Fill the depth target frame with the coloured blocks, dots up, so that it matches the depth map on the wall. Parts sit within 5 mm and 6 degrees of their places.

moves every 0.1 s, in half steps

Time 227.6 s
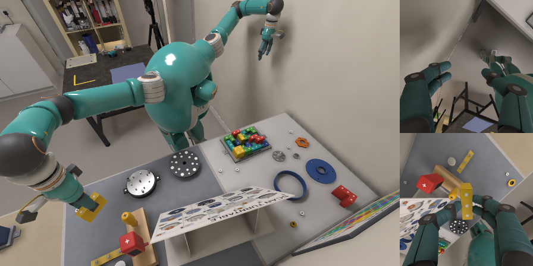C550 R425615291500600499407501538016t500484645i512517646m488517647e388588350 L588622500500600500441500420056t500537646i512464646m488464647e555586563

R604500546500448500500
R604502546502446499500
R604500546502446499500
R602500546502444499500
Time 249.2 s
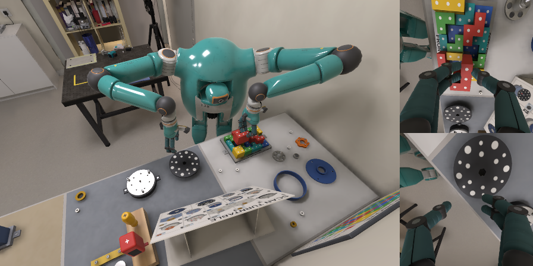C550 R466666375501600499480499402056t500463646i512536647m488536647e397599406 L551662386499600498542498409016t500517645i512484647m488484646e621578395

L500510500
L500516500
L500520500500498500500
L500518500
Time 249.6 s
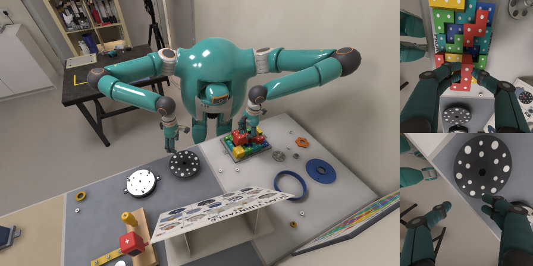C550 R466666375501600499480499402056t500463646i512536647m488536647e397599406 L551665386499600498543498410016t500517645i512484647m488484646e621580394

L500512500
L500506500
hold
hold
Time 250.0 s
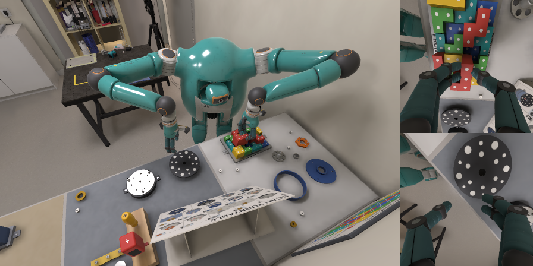C550 R466666375501600499480499402056t500463646i512536647m488536647e397599406 L551667386499600497543498410016t500517645i512484647m488484646e621581393

L500506500
L500512500
L497518499
L497520499
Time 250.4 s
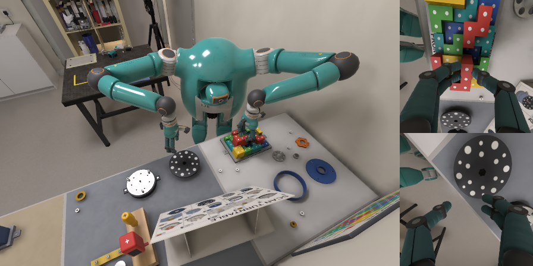C550 R466666375501600499480499402056t500463646i512536647m488536647e397599406 L551670386499600498543498410016t500517645i512484647m488484646e620582392

L500526500
L500528500498502501500
L500522500
L501510502
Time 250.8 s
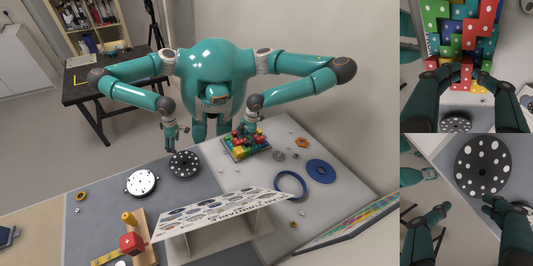C550 R466666375501600499480499402056t500463646i512536647m488536647e397599406 L551675386499600497542498409016t500517645i512484647m488484646e619586390

hold
L500500500
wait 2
L500500500t500488496i500509497m500509497
Lt500496499i500503499m500503499
Lt500501500i500499500m500499500
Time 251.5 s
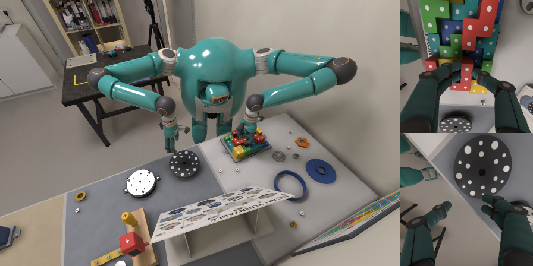C550 R466666375501600499480499402056t500463646i512536647m488536647e397599406 L551675386499600497542498409017t500518645i512484647m488484646e620586390

L500496500t500502500i500498500m500498500
L500478500t500503500i500496500m500497500e503482509
L500454500t500504500i500496500m500496500e508468518
L500424500t500512500i500487500m500488500e512454530
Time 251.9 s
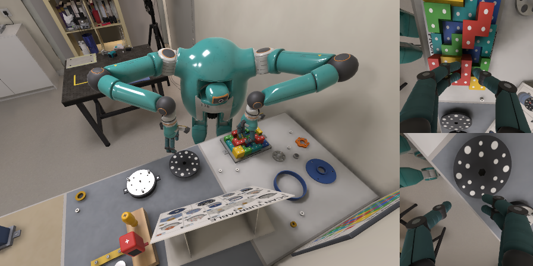C550 R466666375501600499480499402056t500463646i512536647m488536647e397599406 L551670386498600497542498409023t500521646i512481647m488481647e620582392

L500406500t500516500i500482500m500483500
L500402500i500485500
L500418500
L500442500
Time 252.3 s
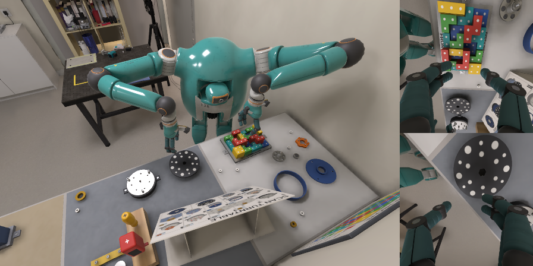C550 R466666375501600499480499402056t500463646i512536647m488536647e397599406 L551651386498600497542498409054t500536646i512465647m488465647e623573399

L500464500
L500480500t500501500
L500490500
hold
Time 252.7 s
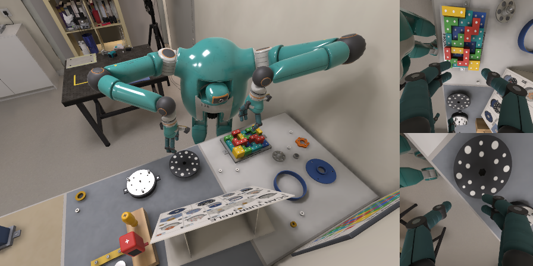C550 R466666375501600499480499402056t500463646i512536647m488536647e397599406 L551645386498600497542498409056t500537646i512464647m488464647e624571401

hold
L499500498
hold
hold
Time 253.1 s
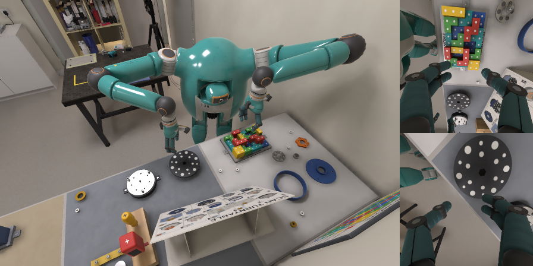C550 R466666375501600499480499402056t500463646i512536647m488536647e397599406 L551645386498600497542498409056t500537646i512464647m488464647e624571401

hold
hold
hold
hold
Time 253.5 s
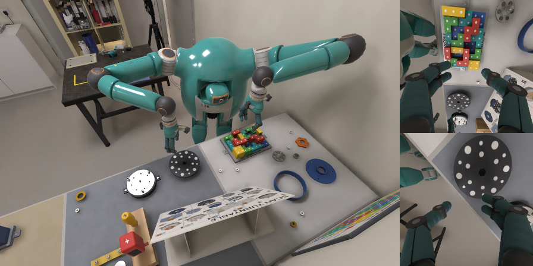C550 R466666375501600499480499402056t500463646i512536647m488536647e397599406 L551645386498600497542498409056t500537646i512464647m488464647e624571401

hold
hold
hold
hold
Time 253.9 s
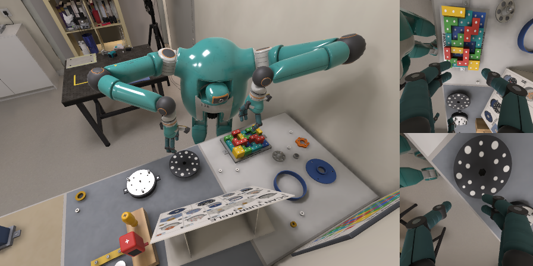C550 R466666375501600499480499402056t500463646i512536647m488536647e397599406 L551645386498600497542498409056t500537646i512464647m488464647e624571401

done
